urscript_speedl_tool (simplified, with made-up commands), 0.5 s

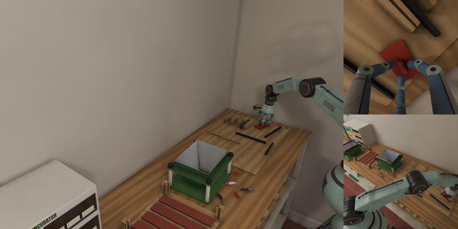R 658 876 1706, -6 99 9, 46 -5 88, 35, tips 0 -26 147, 22 13 147, -22 13 147. Base. Camera 1739, 1 44 90, 100 -2 0

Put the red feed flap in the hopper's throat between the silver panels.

speedl(in_tool([-0.001, -0.001, 0.014, 0.00, 0.00, 0.00]), a=5)
rq_move(204)
set_thumb([0.000, 0.009, 0.000])
set_index([-0.008, -0.006, 0.000])
set_middle([0.008, -0.006, 0.000])
set_base([0.000, 0.000, 0.000])
